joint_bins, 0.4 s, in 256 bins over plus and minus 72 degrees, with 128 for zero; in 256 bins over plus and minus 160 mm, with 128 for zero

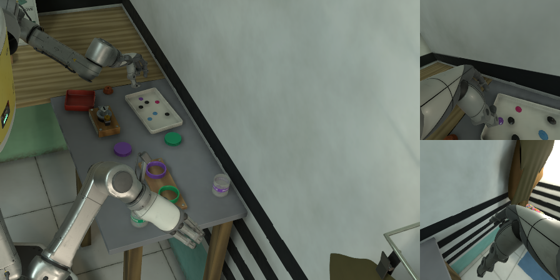R joints 17 37 -26 136 9 -97 94, 570 -240 1014, 32 38 -87, 77 -64 0, 104, tips 9 -10 133, 25 112 135, 7 113 135, -11 113 131. L joints -18 58 -17 120 -4 -67 122, 467 527 864, 45 -10 -89, -36 -93 -7, 23, tips 15 -23 122, 17 -77 124, 6 -47 80, -11 -43 71. Torso joints 788. Camera 454 -1177 2162, 12 73 -67, 99 -6 12

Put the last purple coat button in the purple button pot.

128 128 128 128 128 128 128 255 128 128 128 128 128 128 128 128 128 128 128 128 125 129 127 130 130 132 125 30 129 125 128 129 133 128 128 128 128 128 128 128 128
